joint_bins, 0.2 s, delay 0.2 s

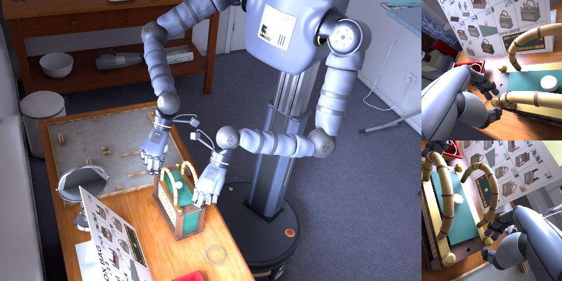R joints 51 32 -82 91 28 -51 52, 554 -76 147, 0 0 -100, 93 37 0, 20, tips 15 29 124, 24 64 125, 6 64 125, -10 41 65, -21 39 59. L joints 20 15 -38 94 -6 -79 55, 548 125 147, 0 0 -100, -96 -27 0, 21, tips 15 -29 124, 24 -65 126, 6 -64 125, -10 -40 63, -21 -39 58. Torso joints 899. Base. Camera 1247 684 1202, -58 -46 -67, -68 73 9

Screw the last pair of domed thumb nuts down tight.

128 128 128 128 128 128 127 34 128 131 128 128 125 128 128 125 128 128 128 129 128 128 128 128 128 129 128 128 128 129 28 128 124 128 128 134 128 128 131 128 128 128 129 128 128 128 128 128 128 128
